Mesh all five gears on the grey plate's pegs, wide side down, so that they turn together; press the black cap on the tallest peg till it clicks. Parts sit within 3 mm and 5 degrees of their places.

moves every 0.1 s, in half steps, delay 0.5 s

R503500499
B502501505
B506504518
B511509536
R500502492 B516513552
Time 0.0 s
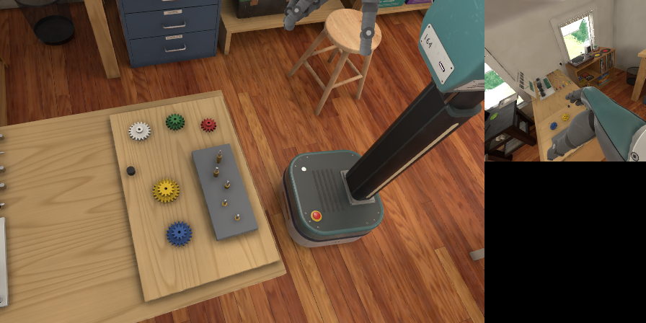C561 R544585352468559425410507543096t515488623i521606624m504606625r487607622l472604602e552579449

B520516561
B522517565
B521516564
B518514557
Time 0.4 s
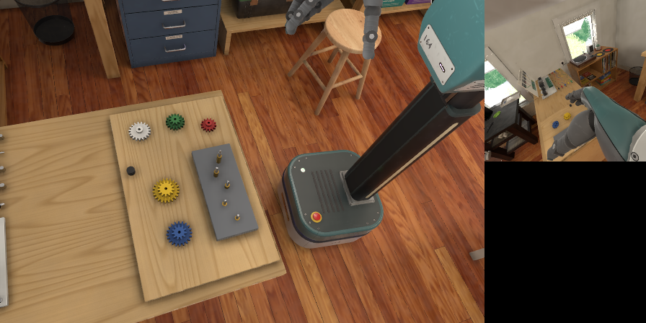C561 R545585348471558424409507540096t515488623i521606624m504606625r487607622l472604602e550579446

B513511544
B508507527
B503503511
hold
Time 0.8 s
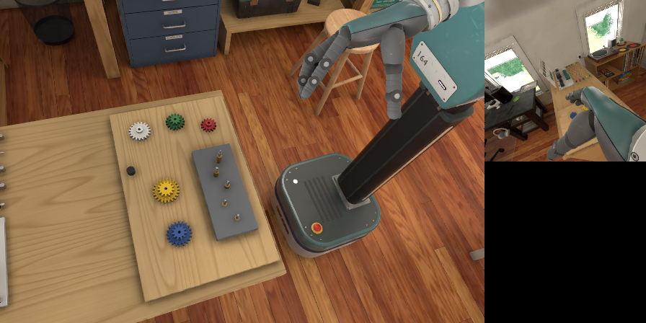C561 R549585319486559420403507523096t515488623i521606624m504606625r487607622l472604602e538579419

hold
hold
hold
hold
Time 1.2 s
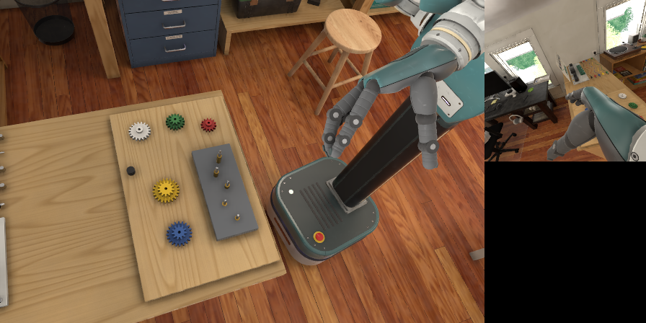C561 R556585302495559419401507511096t515488623i521606624m504606625r487607622l472604602e532578397

hold
hold
hold
Rm500498500
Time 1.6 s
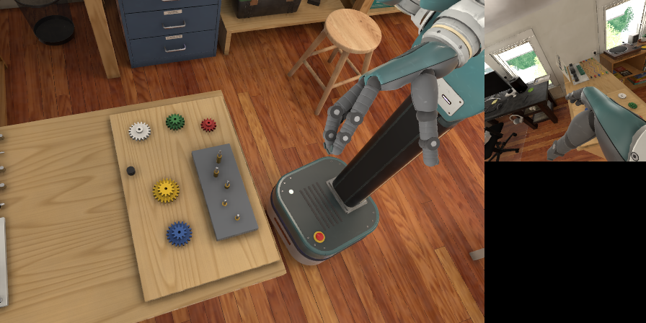C561 R556585304495559419401507511096t515488623i521606624m504606625r487607622l472604602e532579397

Ri498500500m500481499r500489501l500498501
Ri496500500m500456485r500458494l502476507
Ri495500500m502446462r502437467l506446496
Rm502461457r503451448l507440468
Ri498500500m502484471l505464455
Rl501491466
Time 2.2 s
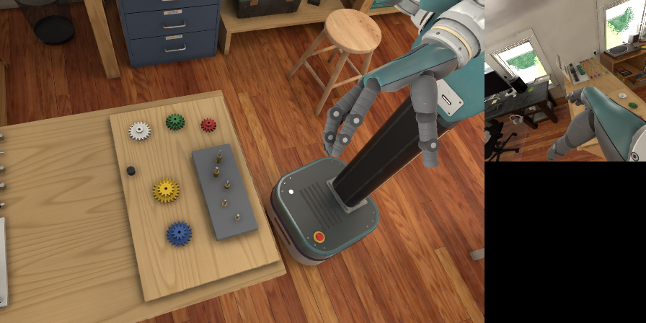C561 R556585303495559419401507511096t515488623i521606624m504606625r487607622l472604602e532579397

Rm500499494l500501485
Ri500499500m500500495r500501495l500501494
R498506506504498501500t500506502i500494502
R491514516509496505500t500511501i500489501
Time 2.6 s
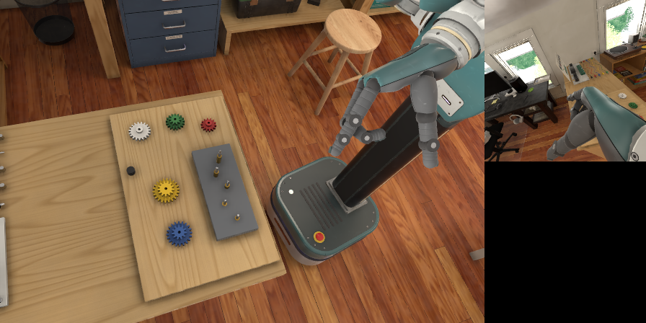C561 R556585303495559419401507511073t515488623i516604624m506547590r489542589l477548596e532579397

R481526528514496509500t500511501i500485498
R474536538518496510500t500510499i500489495
R466546550520494510500t500509495i500490488
R459554558522494511500t500511489i501489485
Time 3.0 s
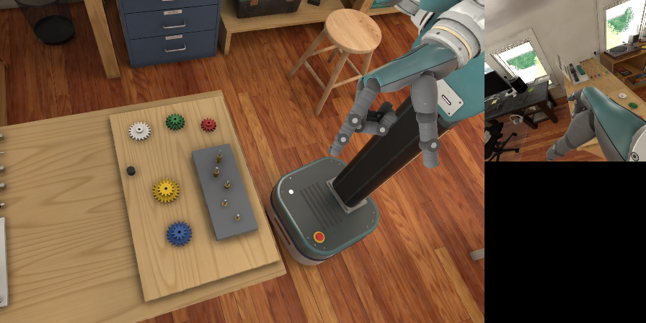C561 R556585303495559419401507511071t515488623i515605624m506543576r490539569l479539561e532579397

R457558564522494511500t500511484i501489489e488526580
R458560562520494508500t501510487i501490495e491530583
R458560562520494508500t501511493i501491499e495534582
R456562560520494510500t501510497e502532582
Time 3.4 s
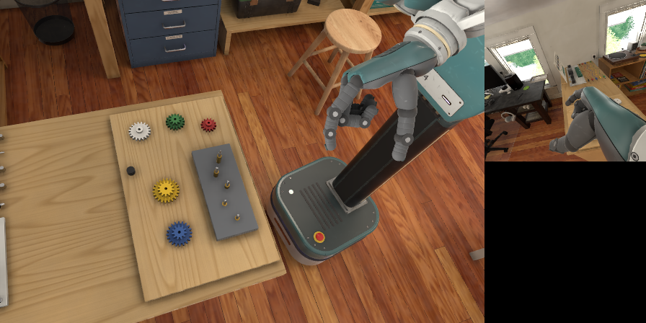C561 R551591309494566425400501509050t515501624i515588623m506544574r490540566l479539559e530581403

R456562560520494510500t500507499i500499499
R458564560522494511500t500500499i500498499m500500499r500500499l500500499
R460564561522494511500t500496500i500498500m500500501r499500500l501500500
R460564561520494510500t500501500m500500501r499500500
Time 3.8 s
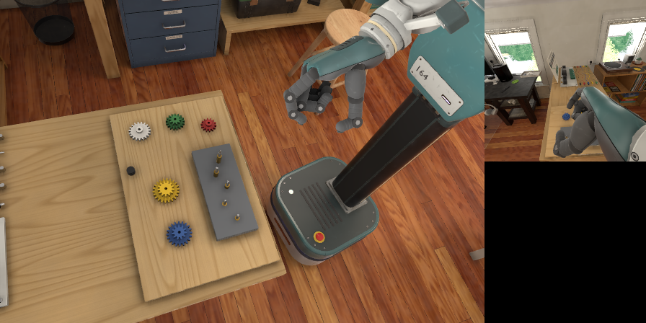C561 R541603323492576436400493503028t516516609i517574608m506544574r490540566l479539559e527587420

R459566558520494510500r500500501l500500501
R459568558520494510500t500504500i500499500e527528569
R459570557521494507500t500501500i500498499r501500500e529524563
R462570555521494500500t501502499i501496498m500500498r500501498l500500499e530518558
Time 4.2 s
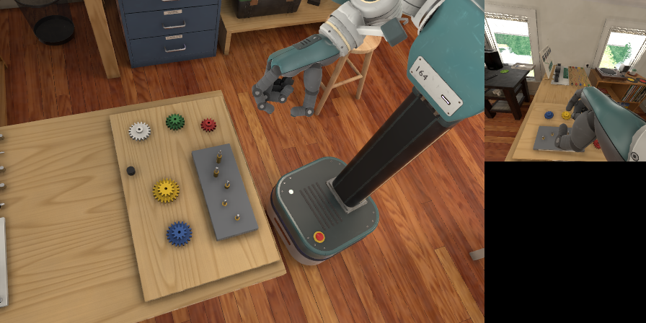C561 R531618337489584448401485497016t517525606i517568607m506544574r490540566l479539559e528594437

R461574553522494496500t501500500i500499500m500500499r500500499l501500500
R461574551522494496500t500502500i500498500m500500499r500500499l500500499
R464578548520494496500t500501501i500502501m500500501r500500501l500500501
R467582544520494496500
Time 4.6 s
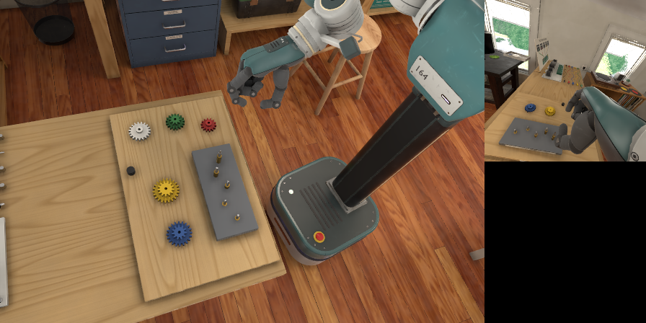C561 R522632351485590460403479490014t517526606i517567608m506543575r490540567l479539560e532601452

R474580538522492496500
R481572528522492496500
R487560515520492496500l501500499e494506492
R494552506517494493500e490504484
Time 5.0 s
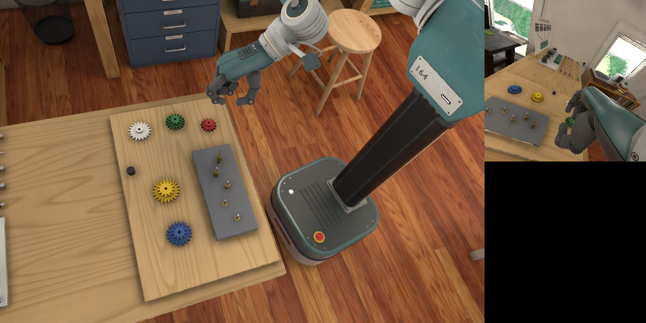C561 R513649363488596475403483482012t517527606i518564607m506543573r490540565l479539559e538606463

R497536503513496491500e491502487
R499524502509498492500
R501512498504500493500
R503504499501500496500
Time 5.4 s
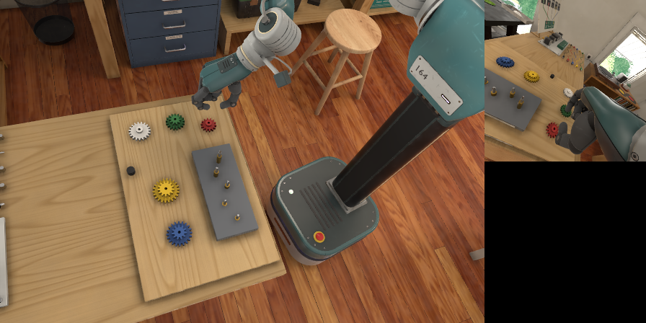C561 R506666372492599490404490474012t517528607i518566608m506543574r490540566l478539560e540610466

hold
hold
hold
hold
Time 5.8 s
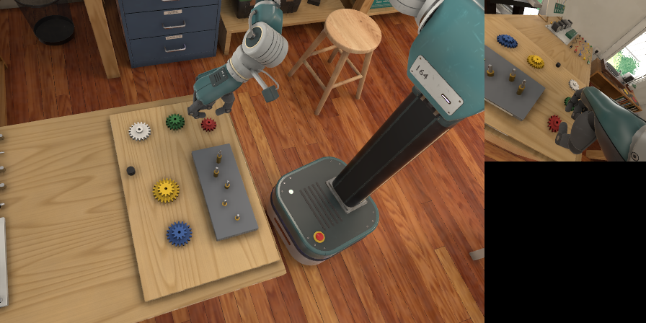C561 R505675374498600500405498470012t517528607i518566608m506543574r490540566l479539559e538610463

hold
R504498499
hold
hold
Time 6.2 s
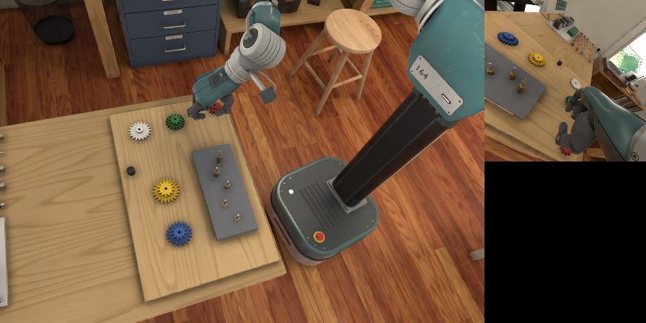C561 R505676374500600500405500470012t517528607i518566608m506543574r490540566l479539559e538611462

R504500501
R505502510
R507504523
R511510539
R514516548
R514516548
